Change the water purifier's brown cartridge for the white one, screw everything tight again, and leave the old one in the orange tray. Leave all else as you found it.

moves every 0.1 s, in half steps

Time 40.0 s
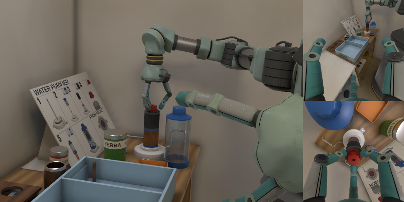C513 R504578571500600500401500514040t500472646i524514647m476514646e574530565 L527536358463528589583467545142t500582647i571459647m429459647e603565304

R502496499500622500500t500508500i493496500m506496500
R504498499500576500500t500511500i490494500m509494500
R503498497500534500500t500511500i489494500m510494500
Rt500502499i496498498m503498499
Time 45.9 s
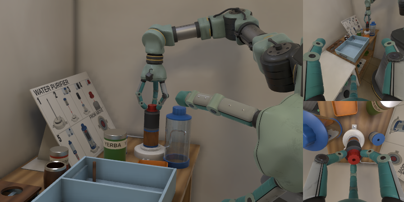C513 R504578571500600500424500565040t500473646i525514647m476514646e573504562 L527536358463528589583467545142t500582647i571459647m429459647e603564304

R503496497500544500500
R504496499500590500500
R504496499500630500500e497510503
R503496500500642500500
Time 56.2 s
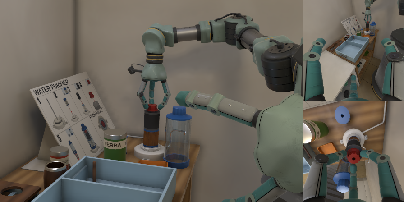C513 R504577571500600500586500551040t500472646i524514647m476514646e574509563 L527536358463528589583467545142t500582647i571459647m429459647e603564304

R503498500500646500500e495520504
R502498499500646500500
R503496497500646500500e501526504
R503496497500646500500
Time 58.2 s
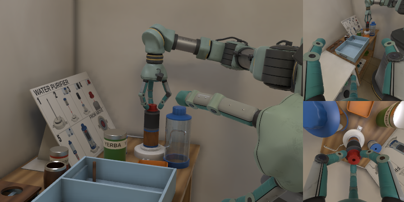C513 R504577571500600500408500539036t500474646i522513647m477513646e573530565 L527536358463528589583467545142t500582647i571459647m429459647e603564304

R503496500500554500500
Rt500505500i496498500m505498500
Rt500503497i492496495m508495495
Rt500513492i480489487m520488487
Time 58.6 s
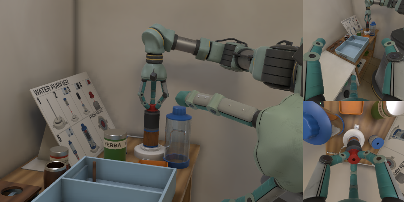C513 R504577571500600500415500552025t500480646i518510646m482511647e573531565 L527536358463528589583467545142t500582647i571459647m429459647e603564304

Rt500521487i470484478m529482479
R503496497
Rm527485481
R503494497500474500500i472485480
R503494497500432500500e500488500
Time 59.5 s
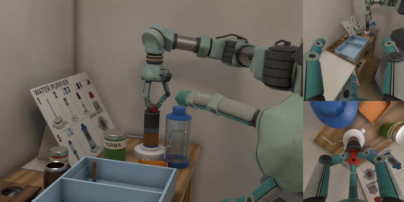C513 R504578571500600500401500487022t500482645i516510645m482509645e574527565 L527536359463528589583467545142t500582647i571459647m429459647e603564304

R503494497500356500500m528487481e502472499
R503494497500354500500
R503494497500354500500
R503494497500354500500e496472498
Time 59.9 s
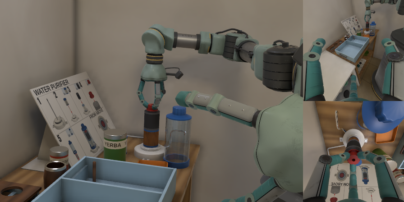C513 R504578572500600500442500419022t500482645i516509645m482509645e574522565 L527536359463528589583467545142t500582647i571459647m429459647e603564304

R503494497500354500500
R503494497500354500500
R505494496500354500500e497474497
R505494496500356500500i473484480m529488481
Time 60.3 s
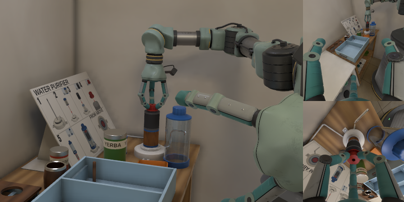C513 R504578572500600500519500402022t500481645i517509645m482509645e574517565 L527536359463528589583467545142t500582647i571459647m429459647e603564304

R505494496499356498500
R505494496499356498500e492478496
R505494496499354498500
R505494496498354501500
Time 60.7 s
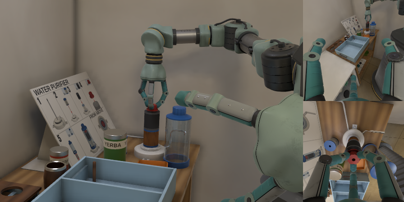C513 R504578571501600500584500446022t500481645i517508645m483509645e574513564 L527536358463528589583467545142t500582647i571459647m429459647e603564304

R506494498498354501500i471486480m527488482e495482497
R506494498500354500500
R506494498500354500500
R506494498500356500500e492484496
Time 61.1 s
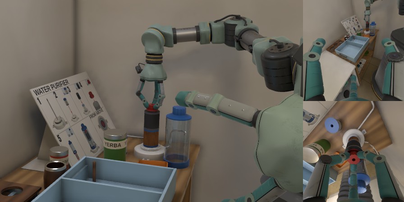C513 R504578571500600500597500525022t500482645i517508645m483510645e573509563 L527536358463528589583467545142t500582647i571459647m429459647e603564304

R504494499500356500500
R504494499500356500500
R504492499500354500500e495488497
R504492499500354500500
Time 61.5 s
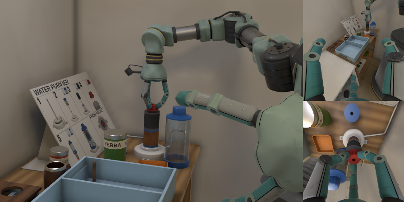C513 R504578571500600500549500587022t500482645i517509645m483510645e573507563 L527536358463528589583467545142t500582647i571459647m429459647e603564304

R504494499500354500500
R504494499500354500500
R504494499500354500500e495490497
R504492499500354500500
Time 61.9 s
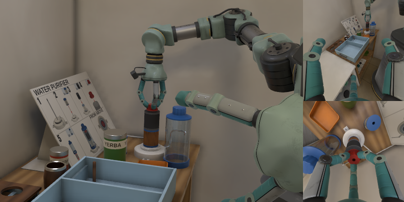C513 R504578571500600500470500595022t500482645i517509645m483510645e573504562 L527536358463528589583467545142t500582647i571459647m429459647e603564304

R503494497500378500500t500510495i484492491m515493492
R503494497500422500500t500499500i500499500m501500500
R503494497500462500500t500498500i501500500m499501500
Rt500497500i502501500m498501500
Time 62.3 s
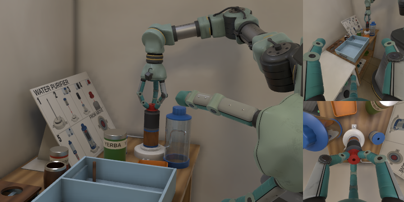C513 R504577571500600500425500566026t500480645i519510646m481511646e572503562 L527536358463528589583467545142t500582647i571459647m429459647e603564304

Rt500497500i503501500m498501500
Rt500497500m498501499
Rm499501499
hold
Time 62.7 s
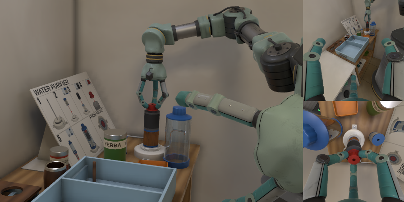C513 R504577571500600500424500565032t500477645i521511646m479512645e572503562 L527536358463528589583467545142t500582647i571459647m429459647e603564304

R503496500500508500500t500499501i502501500m499501501
R503496500500542500500t500497501i502502500m498501501
R503496500500584500500t500497501m498501501e500512503
R503498500500616500500t500497501
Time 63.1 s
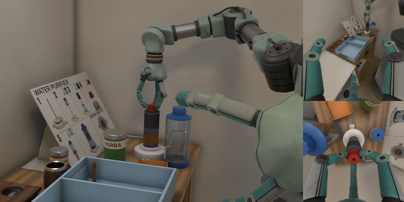C513 R504577571500600500444500583037t500474646i523513646m477513646e572503562 L527536358463528589583467545142t500582647i571459647m429459647e603564304

R504498499501632502500i501501501m499501501
R504498499501636502500e501514504
R504496499501630502500t500504500i497499500m503498500
R502496499500592500500t500512500i489494500m511493500
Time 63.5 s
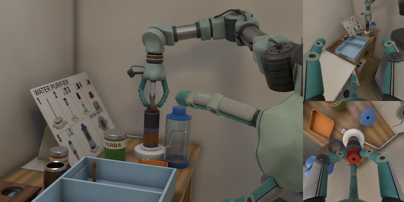C513 R504577571500600500514500599035t500475647i523513647m478513647e573505563 L527536358463528589583467545142t500582647i571459647m429459647e603564304

Rt500512500i489494500
Rt500506497i491495496m509495496
Rt500512493i482490489m516490490
Rt500519488i473485481m524485482
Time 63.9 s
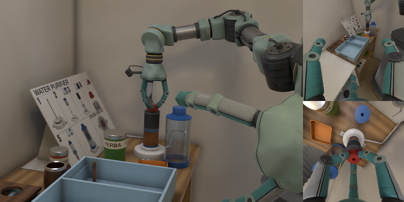C513 R504577571501600500527500596023t500481646i518510646m484509646e573506563 L527536358463528589583467545142t500582647i571459647m429459647e603564304

Rt500520489i473485482m525485483
R504494499t500515493i479489488m519489488
Rt500515493i479489488m520489488
hold
Rt500515492
R504492499
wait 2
R504490499500472500500t500518491i476487485m522487485
R504490499500442500500t500520489i473486482m525486483
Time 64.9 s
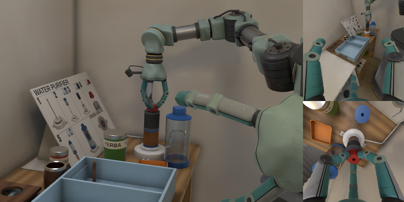C513 R504577571501600500525500597023t500481646i518509646m484509646e573506563 L527536359463528589583467545142t500582647i571459647m429459647e603564304

R504490499500416500500t500522487i471484479m528485480e497494497
R504488499501406502500
R504488499498404501500
R504488499498404501500t500522488
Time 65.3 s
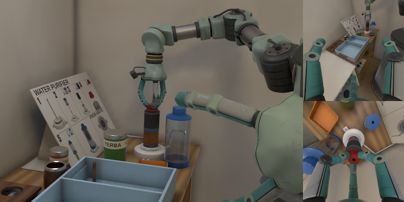C513 R504577571500600500476500597022t500481645i517510646m484509646e573505562 L527536359463528589583467545142t500582647i571459647m429459647e603564304

R504488499500404500500
R504486499501410502500e496492498
R504486499500434500500
R504492499
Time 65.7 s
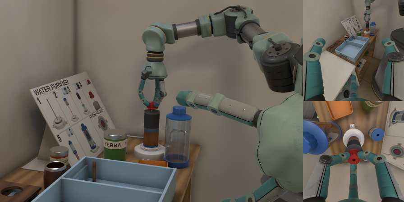C513 R504576571500600500432499574022t500481645i517509645m484509646e573503562 L527536358463528589583467545142t500582647i571459647m429459647e603564304

hold
Rt500516492i477488486m522488486
R502496499t500515493i479489488m520489488
hold
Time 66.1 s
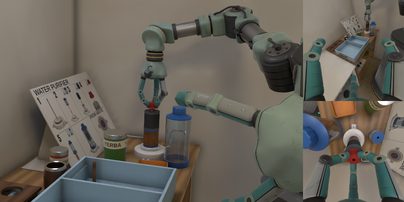C513 R504576571500600500428500570023t500481645i517509646m483509646e573502562 L527536359463528589583467545142t500582647i571459647m429459647e603564304

Rt500515493
hold
hold
R503498500
R501500502
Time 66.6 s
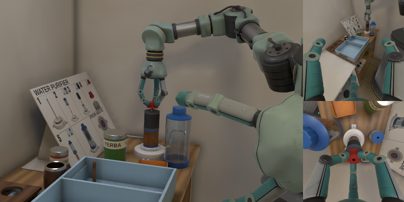C513 R504575571500600500428500570023t500481646i517509646m483509646e573502562 L527536358463528589583467545142t500582647i571459647m429459647e603564304

hold
R502500499
hold
hold
hold
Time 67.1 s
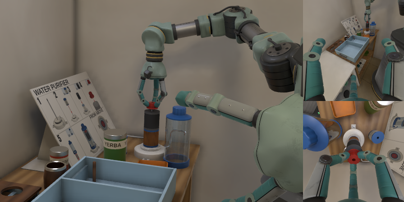C513 R504576571500600500428500570023t500481646i517509646m483509646e572503562 L527536358463528589583467545142t500582647i571459647m429459647e603564304

R503476500500504500500
R503452500500514500500
R503416500501538502500
R504388499501562502500e504456486
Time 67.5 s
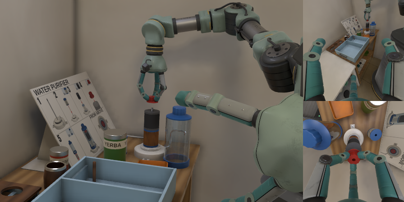C513 R504568571500600500437500577023t500481646i517509646m483509646e573500561 L527536359463528589583467545142t500582647i571459647m429459647e603564304

R504366499501582502500e500448482
R503356497500590500500
R503354497500594500500t500518491i477487486m524488485
R500354497500594500500t500520489i474485483m526487482
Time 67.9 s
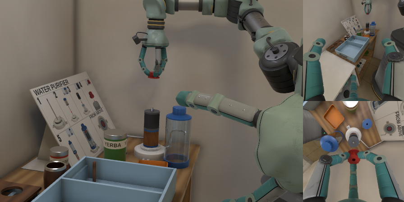C513 R504546571500600500482500598022t500481645i517509646m483509646e573490557 L527536358463528589583467545142t500582647i571459647m429459647e603564304

R497358497500592500500t500522487i472484480m529485479
R491368495498588501500
R474404490498576501500t500522488i471485480m528485480e454456466
R456446484500566500500m528484480e443482477
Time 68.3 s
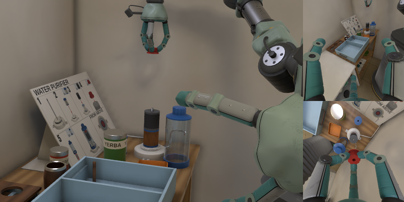C513 R501526571500600500529500596022t500482645i518509646m484510646e569479551 L527536358463528589583467545142t500582647i571459647m429459647e603564304

R435504481500566500500
R423552478500576500500t500519490i473487483m525485483
R417586475500586500500t500520489i472486481m526484481
R417604475501592502500t500521489i470485480m528484480
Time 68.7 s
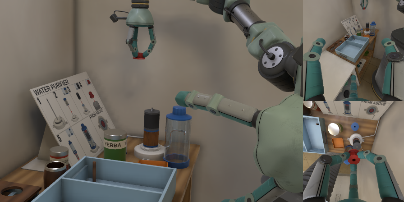C513 R488534567501600500566500575022t500482645i517509646m484510646e558483550 L527536358463528589583467545142t500582647i571459647m429459647e603564304

R422610474501594502500
R426614476501596502500
R431618476501596502500e431594507
R437622480501596502500e437600505
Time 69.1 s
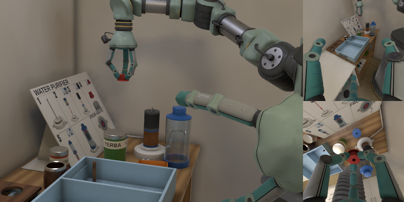C513 R476553563501600500595499531022t500482645i517509646m484510646e547496552 L527536358463528589583467545142t500582647i571459647m429459647e603564304

R446628482501596502500e444604504
R455630486500596503500
R467634488501596502500
R478636492501596502500
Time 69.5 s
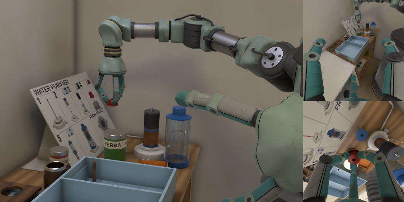C513 R468575561500600500597499477022t500482645i517509646m484510646e539512553 L527536358463528589583467545142t500582647i571459647m429459647e603564304

R489638493500596500500
R497640497500596500500i470486480m527483480
R503640497501596502500
R504638499501594502500
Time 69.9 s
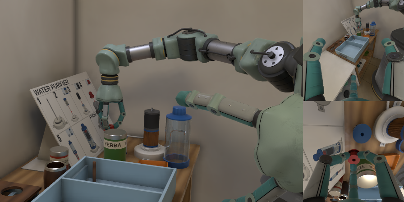C513 R466598561501600500572499431022t500482645i517509645m484509646e535522552 L527536358463528589583467545142t500582647i571459647m429459647e603564304

R504630499501582502500
R504616499501566502500
R504588499501542502500
R504562499t500516492i477489486m522487486
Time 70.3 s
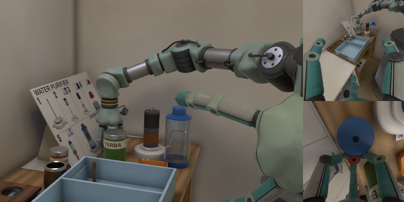C513 R467617561500600500544500410022t500482645i517509645m484509646e531530550 L527536358463528589583467545142t500582647i571459647m429459647e603564304

R504532499t500506497i491496496m508495496
R504514499500500500500t500499500i501500500m499500500
R503500500t500498500i502501500m499501500
R503498500500498500500t500497500i502501500m498501500
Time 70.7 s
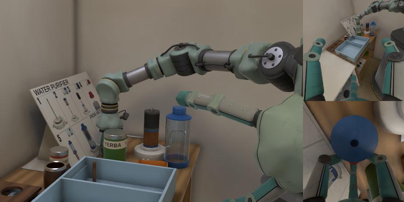C513 R467620561500600500543500410027t500479645i519511646m481510646e531533549 L527536358463528589583467545142t500582647i571459647m429459647e603564304

Rt500496500i503502500m497502500
Rt500491500i508505500m492505500
Rt500492501i507504500
hold
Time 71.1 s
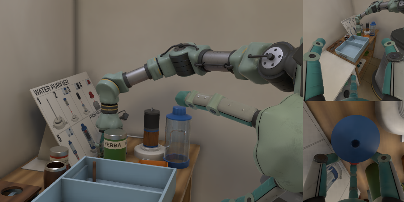C513 R466621561500600500543500410043t500471646i526515646m475514646e530533549 L527536358463528589583467545142t500582647i571459647m429459647e603564304

Ri502501501
hold
R506494498
hold
hold
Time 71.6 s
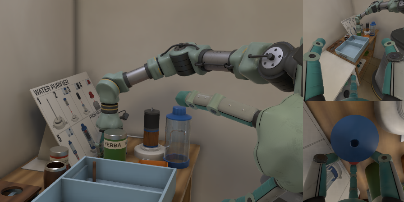C513 R467620560500600500543500410046t500470646i527515647m473515646e531533549 L527536358463528589583467545142t500582647i571459647m429459647e603564304

Rt500499500
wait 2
R503470500t500491500i507505499m493505500
R503442500501498502500t500483500i514509499m486509500
R502404499507492502500t500485500i513508500
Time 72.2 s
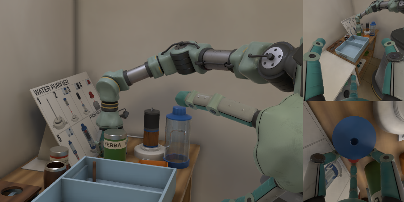C513 R467617561500600500543500410061t500461647i533519646m468519646e531531550 L527536358463528589583467545142t500582647i571459647m429459647e603564304

R505380496511488501500m491505500
R505362496515484503500
R505356496517484502500
R503356497517484502500
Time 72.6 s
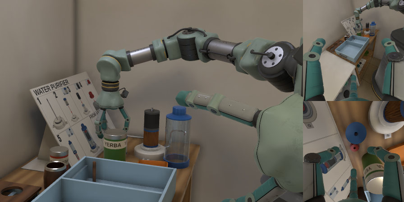C513 R467597561499600508550507414079t500452646i541524647m459524646e536520552 L527536358463528589583467545142t500582647i571459647m429459647e603564304

R503356497516484500500e515456503
R507358499516484500500e517456502
R513358500516484500500
R525360502517484499500
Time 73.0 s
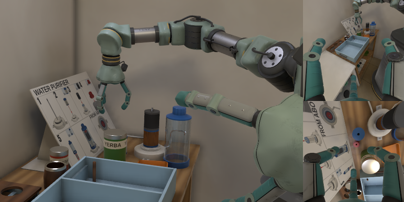C513 R467574561497599516557515419079t500452646i541524647m459524646e540511553 L527536358463528589583467545142t500582647i571459647m429459647e603564304

R538362505517484499500
R553366508517484499500
R564372512517484499500
R577380515517484499500e570416497
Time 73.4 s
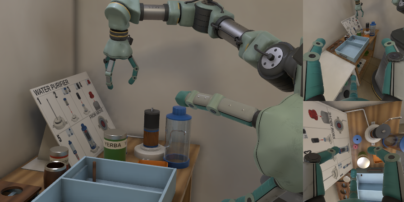C513 R474553562496597526564522427079t500452646i541524647m459524646e547497553 L527536358463528589583467545142t500582647i571459647m429459647e603564304

R588388519519484498500e580422496
R597396521517486496500
R604408523517486496500
R604432523516488497500
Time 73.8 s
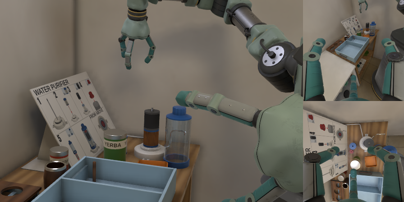C513 R488535566494593535571529435079t500452646i541524647m459524646e562484552 L527536358463528589583467545142t500582647i571459647m429459647e603564304

R600464521513488497500
R582512518513488497500
R560556513512488495500
R535596508515488496500e522544526
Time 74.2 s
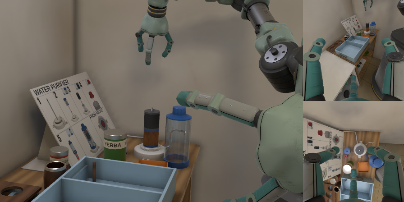C513 R502534569493590542575533443079t500452646i541524647m459524646e576482553 L527536358463528589583467545142t500582647i571459647m429459647e603564304

R518620503516488494500e500554528
R507634499519486495500e483558527
R505638496518486493500e472556523
R503638495516486494500
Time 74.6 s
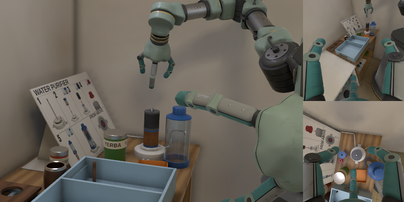C513 R504555570492586550580535452079t500452646i541524647m459524646e576491558 L527536359463528589583467545142t500582647i571459647m429459647e603564304

R505636496515488496500
R505632496
R503624497
R503604497
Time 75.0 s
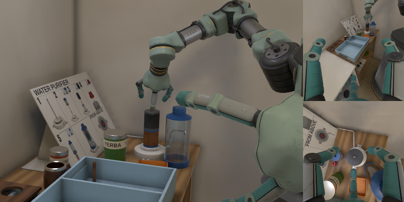C513 R504577570491583555583536459079t500452646i541524647m459524646e569499560 L527536358463528589583467545142t500582647i571459647m429459647e603564304

R503580500t500504500i496498500m503498500
R503548500t500512500i490494500m510494500
R504522499500498500500t500512500i490494500m510494500
Rt500512500i489494500m510494500
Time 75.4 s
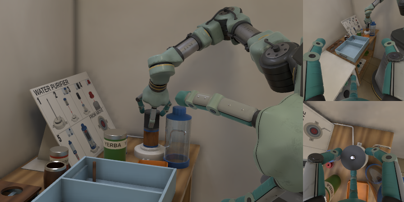C513 R504588570491583555584536459062t500462647i534520647m466520646e566503561 L527536358463528589583467545142t500582647i571459647m429459647e603564304

R504498499500496497500t500511500i490494500m510494500
Rt500504499i494496498m505497499
Rt500514495i482489492m518490493
R503498500502498499500t500524490i471483484m529484485
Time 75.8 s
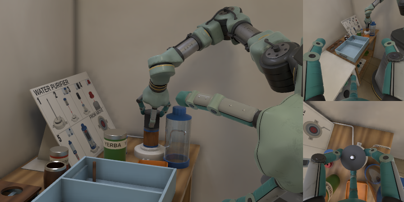C513 R504588570491583555585535460054t500465647i530517647m469517647e565503561 L527536358463528589583467545142t500582647i571459647m429459647e603564304

R502496499502496499500t500526489i469482483m531483484
R503496497
Rt500524490
hold
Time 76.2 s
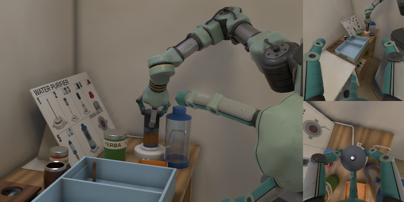C513 R504588570491583555586534462052t500466646i530517646m470517646e566503561 L527536359463528589583467545142t500582647i571459647m429459647e603564304

hold
R503478497
R503456497e513490500
R503424497
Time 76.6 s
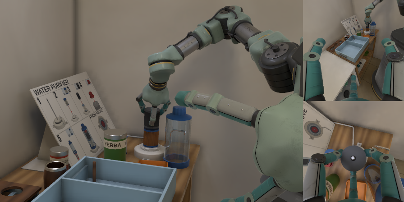C513 R504585570491583554586534462052t500467646i529518646m470517646e566502561 L527536359463528589583467545142t500582647i571459647m429459647e603564304

R503400497
R504386499
R501384502500500500500
R493400514500496500500i471479484
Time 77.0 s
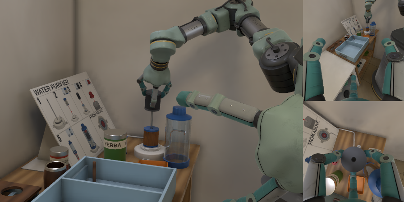C513 R504568570491583555586534462051t500468645i528519646m471516646e572496559 L527536358463528589583467545142t500582647i571459647m429459647e603564304

R480426529497494500500
R461466553496490498500
R442504571496488498500e469528507
R431538583496486498500m530485485e453552512
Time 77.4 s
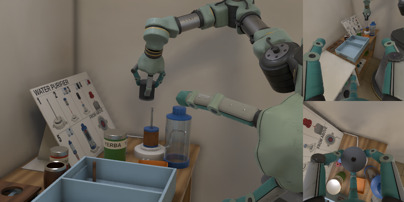C513 R497563578489585552588533466051t500468645i528518646m471516646e571494559 L527536358463528589583467545142t500582647i571459647m429459647e603564304

R432562584494486499500
R438584576494484499500
R450600565494484499500
R464614548494484499500
